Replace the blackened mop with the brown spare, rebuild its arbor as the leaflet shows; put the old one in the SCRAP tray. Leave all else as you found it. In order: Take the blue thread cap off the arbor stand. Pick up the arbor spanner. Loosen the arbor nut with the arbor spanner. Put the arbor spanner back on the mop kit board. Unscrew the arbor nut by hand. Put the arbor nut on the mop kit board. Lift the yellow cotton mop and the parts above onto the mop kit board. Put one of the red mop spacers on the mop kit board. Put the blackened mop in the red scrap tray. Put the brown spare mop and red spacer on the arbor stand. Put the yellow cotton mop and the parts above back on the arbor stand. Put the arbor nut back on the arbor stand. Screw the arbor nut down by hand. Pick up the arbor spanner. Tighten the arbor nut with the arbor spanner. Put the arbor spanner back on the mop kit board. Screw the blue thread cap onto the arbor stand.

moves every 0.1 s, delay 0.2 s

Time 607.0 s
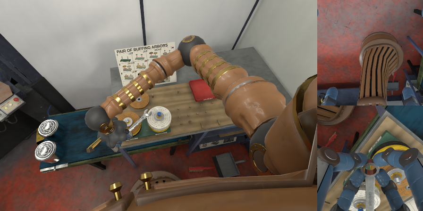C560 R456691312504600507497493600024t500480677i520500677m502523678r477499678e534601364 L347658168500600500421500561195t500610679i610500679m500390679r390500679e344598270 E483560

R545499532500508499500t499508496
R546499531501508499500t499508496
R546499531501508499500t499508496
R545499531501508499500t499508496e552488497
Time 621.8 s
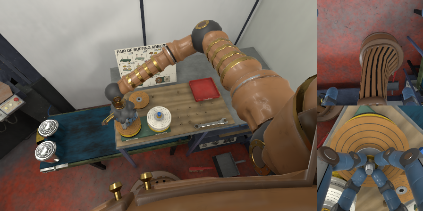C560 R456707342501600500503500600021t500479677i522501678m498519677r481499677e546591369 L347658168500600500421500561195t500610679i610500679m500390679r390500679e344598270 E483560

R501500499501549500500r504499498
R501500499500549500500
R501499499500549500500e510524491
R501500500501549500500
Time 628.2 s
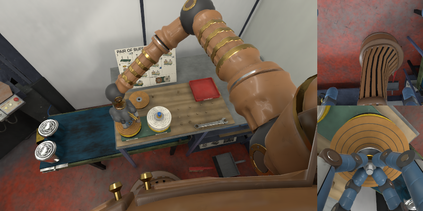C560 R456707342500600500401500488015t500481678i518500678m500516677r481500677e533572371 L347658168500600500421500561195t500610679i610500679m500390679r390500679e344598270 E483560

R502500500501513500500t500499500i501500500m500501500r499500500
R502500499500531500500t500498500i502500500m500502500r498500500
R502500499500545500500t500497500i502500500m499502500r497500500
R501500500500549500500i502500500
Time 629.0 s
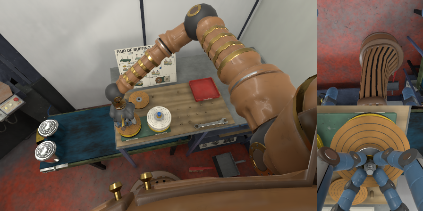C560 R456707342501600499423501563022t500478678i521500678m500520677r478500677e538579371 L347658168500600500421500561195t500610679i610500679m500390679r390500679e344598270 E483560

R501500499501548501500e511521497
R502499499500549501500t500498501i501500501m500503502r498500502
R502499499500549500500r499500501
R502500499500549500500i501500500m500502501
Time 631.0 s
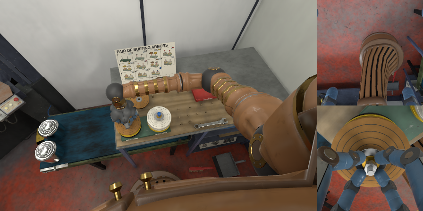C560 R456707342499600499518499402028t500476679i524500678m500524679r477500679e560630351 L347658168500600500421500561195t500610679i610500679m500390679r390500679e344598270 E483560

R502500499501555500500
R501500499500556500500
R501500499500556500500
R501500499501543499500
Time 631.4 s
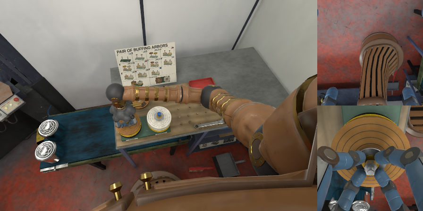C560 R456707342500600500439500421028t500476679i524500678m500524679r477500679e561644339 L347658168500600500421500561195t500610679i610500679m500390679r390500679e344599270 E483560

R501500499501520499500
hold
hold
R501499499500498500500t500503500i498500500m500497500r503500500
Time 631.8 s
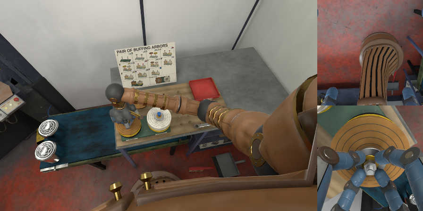C560 R456707343500600500404500471028t500476679i524500678m500524679r477500679e558653329 L347658168500600500421500561195t500610679i610500679m500390679r390500679e344599271 E483560

R501499499500496500500t500505500i496500500m500495500r505500500
R502499499500493500500t500505500
R502499499500486501500i496500500m500496500
R501499499500468501500t500503499i496500499m500496498r505500498
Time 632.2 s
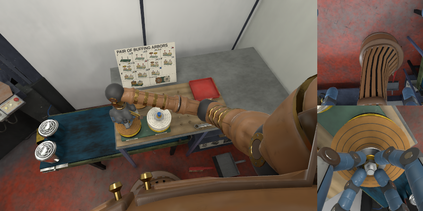C560 R456707342500600500405500469024t500479679i522500679m500522679r479500679e558653329 L347658168500600500421500561195t500610679i610500679m500390679r390500679e344599270 E483560

R501500499500452500500t500505497i493500496m500492496r509500495
R501500500500446500500t500504497i496500497m500495497r505500497
R501499500499445500500
R501499500499445500500t500505497i494500497m500494496r506500497
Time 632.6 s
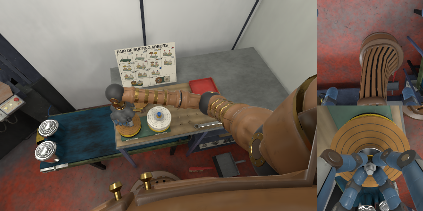C560 R456707342500600500429501429017t500481679i519500678m500518678r482500679e560646337 L347658168500600500421500561195t500610679i610500679m500390679r390500679e344599271 E483560

R501499500499446501500m501493496
R502499500499447501500e497472522
R502499499500448501500r506499497
R501499499500449501500
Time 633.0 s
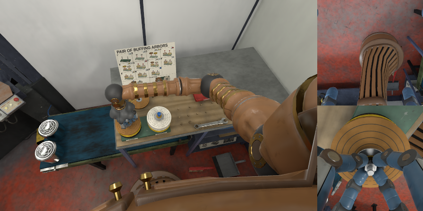C560 R456708342500600500506500400017t500482678i519500678m500518678r483500678e560632350 L347658168500600500421500561195t500610679i610500679m500390679r390500679e344599270 E483560

R501499500500449500500
R501499500499448500500e491473516
R501499500499448500500
R501499500500449500500
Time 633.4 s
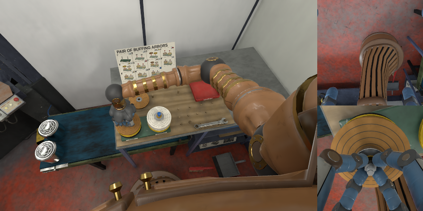C560 R456707342500600500575500434016t500482678i518500678m500518678r483500678e557619359 L347658168500600500421500561195t500610679i610500679m500390679r390500679e344598270 E483560

R501499500500450501500
R501499500499450501500
R501499500499451500500e490478508
R501499500500451500500
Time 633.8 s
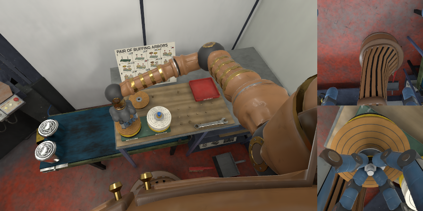C560 R456707342500600500600500508016t500482678i518500677m500518678r482500678e553607365 L347658168500600500421500561195t500610679i610500679m500390679r390500679e344598270 E483560

R501499500500451501500
R501499500500450501500
R501499500500450500500e487482504
R501499500500451500500
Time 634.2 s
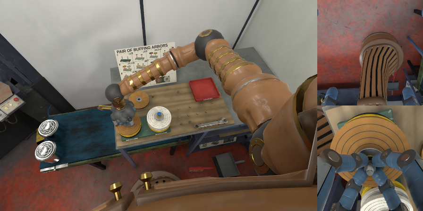C560 R456707342500600500567500574016t500482678i518500677m500518678r482500678e549596368 L347658168500600500421500561195t500610679i610500679m500390679r390500679e344598270 E483560

R501499499500451500500
R501499499500451500500
R501499500499451500500m502493497r507499497
R501499500499451500500
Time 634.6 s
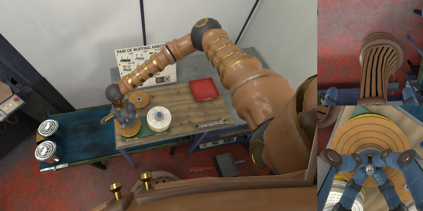C560 R456707342500600501497499600016t500482678i518500677m500518678r482500678e544587370 L347658168500600500421500561195t500610679i610500679m500390679r390500679e344598270 E483560

R501499499500452500500e488488500
R501499499500453500500
R501500499500453500500
R501500499500455500500
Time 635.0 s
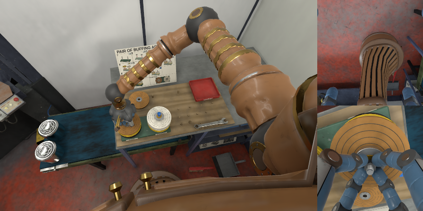C560 R456707342500600500429500571016t500482678i518500677m500518678r483500678e539580371 L347658168500600500421500561195t500610679i610500679m500390679r390500679e344598270 E483560

R501500499500471500500
R501499499500489500500
hold
hold
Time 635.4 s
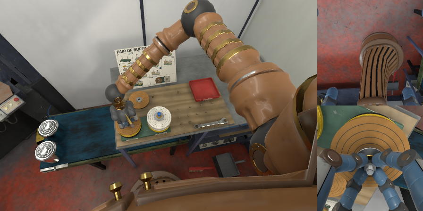C560 R456707342500600500402500517016t500482678i518500677m500517678r483500678e534574371 L347658168500600500421500561195t500610679i610500679m500390679r390500679e344599270 E483560

hold
hold
R501500499
hold
Ri494502497m502494497r506498497
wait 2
R501500499500502501500t500503498i497501498m501497498r504499498
R501500499500507501500t500501500i499500500m500499500r501500500
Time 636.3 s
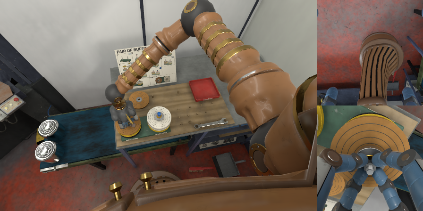C560 R456707342500600500401500516016t500482678i518500677m500517678r483500678e534574371 L347658168500600500421500561195t500610679i610500679m500390679r390500679e344599270 E483560

R501500499500523500500t500499500i501500500m500501500r499500500
R501500499500540500500t500498500i502500500m500502500r498500500
R501500499500548500500t500498500i502501500m500503500r498499500
R501500499500549500500t500498500i502501500m500503500e511520499
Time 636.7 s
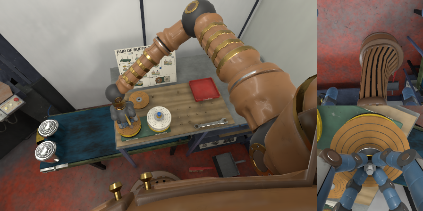C560 R456707342500600500405500532018t500481678i519499678m500518678r482500679e535575371 L347658168500600500421500561195t500610679i610500679m500390679r390500679e344599270 E483560

R502499499500549500500t500498500r499499499
R502499499500549500500
R501499499501549500500m500501500r498500499
R501500499501549500500t500499500i501500500m500502500r497500500
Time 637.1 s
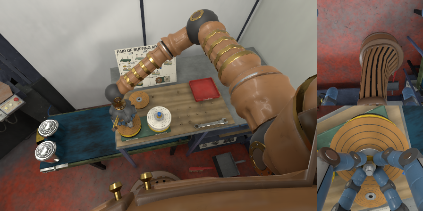C560 R456707342501600500452500588023t500478678i521500678m500521678r479499679e541583370 L347658168500600500421500561195t500610679i610500679m500390679r390500679e344598270 E483560

R501500499500548501500e512522496
R502500500500548501500i501500501m500501501r499500501
R502499499500549500500i501500501m500501501
R501499499501549500500i501500501
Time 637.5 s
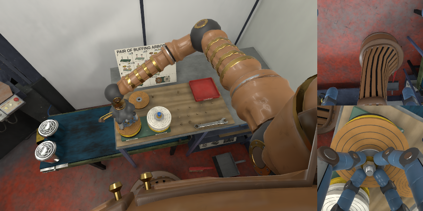C560 R456707342500600500525500597026t500477678i522500678m500522678r477499678e545591369 L347658168500600500421500561195t500610679i610500679m500390679r390500679e344598270 E483560

R502500499501549500500i501500500r500501500e509524493
R501500499500549500500t500499501i501500500
R501500499500549500500m500501500
R502499500501550500500
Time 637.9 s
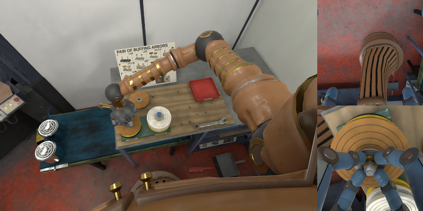C560 R456707342500600500585500553027t500477678i523500679m500523679r477500679e550600367 L347658168500600500421500561195t500610679i610500679m500390679r390500679e344598270 E483560

R501499499501551500500e508527488
R501500499500551500500
R502500499500551500500
R502500499501551500500
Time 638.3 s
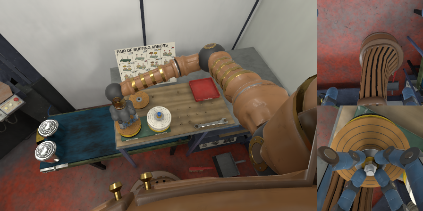C560 R456707342500600500598500478028t500476679i524500679m500524679r477500679e555611363 L347658168500600500421500561195t500610679i610500679m500390679r390500679e344598270 E483560

R501500499501551500500
R501500498500551500500e502530481
R501499499500551499500
R501499499501552499500
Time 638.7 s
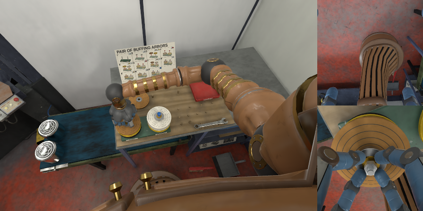C560 R456707342500600500553500415029t500476679i524500679m500524679r477500679e559623356 L347658168500600500421500561195t500610679i610500679m500390679r390500679e344599270 E483560

R501500499501553500500e500531475
R501500499501553500500
R501500499500554500500
R501500499500555500500
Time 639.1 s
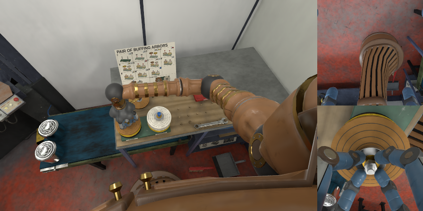C560 R456707342500600500466499406029t500476679i524500679m500524679r477500679e561640343 L347658168500600500421500561195t500610679i610500679m500390679r390500679e344598270 E483560

R502500499501548499500
R502500499501527499500
hold
hold
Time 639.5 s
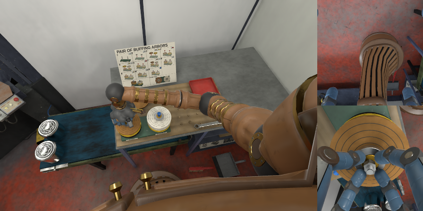C560 R456707342500600499413499450029t500476679i524500679m500524679r477500679e559649334 L347658168500600500421500561195t500610679i610500679m500390679r390500679e344598270 E483560

hold
hold
R501499499500499500500t500505500i496500500m500496500r503500500
R501499499500497500500t500506500i495500500m500495500r505500500
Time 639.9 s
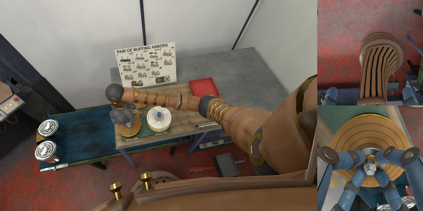C560 R456707342500600500410500456028t500476679i524500679m500524679r477500679e559650333 L347658168500600500421500561195t500610679i610500679m500390679r390500679e344598270 E483560

R501499499500493500500
R501500499500486501500t500502499i497500499m500497499r502500499
R501500499500469501500t500505497i493500497m500494497r506500497
R501499500500453500500t500504498i495500498m500496498r504500498
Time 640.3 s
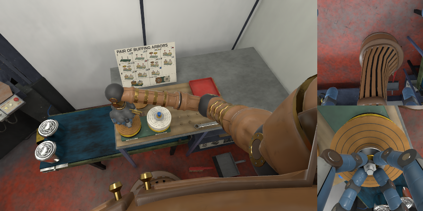C560 R456707342500600500413500451020t500481679i520500679m500520679r480500679e559649334 L347658168500600500421500561195t500610679i610500679m500390679r390500679e344598270 E483560

R501499500500446500500t500506497i494500497m500494497r506500497
R501499500500444501500i494500497m500494497r506499497
R501499500499445501500i493499496m500493496
R501498500499446500500e495471523
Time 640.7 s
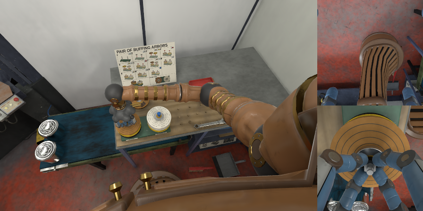C560 R456707342500600501458501409017t500482679i518500678m500518678r482501678e560639344 L347658168500600500421500561195t500610679i610500679m500390679r390500679e344598270 E483560

R500498499500447500500
R500498499500447501500
R501498500499448501500
R501498500499449500500
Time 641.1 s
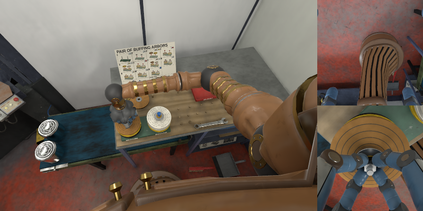C560 R456707342500600500539500408016t500482678i518500678m500518677r483501677e559626354 L347658168500600500421500561195t500610679i610500679m500390679r390500679e344598270 E483560

R500498499500449500500
R500498499500449501500e491476511
R500498499499450501500
R501498499499450500500i495500498m500492496
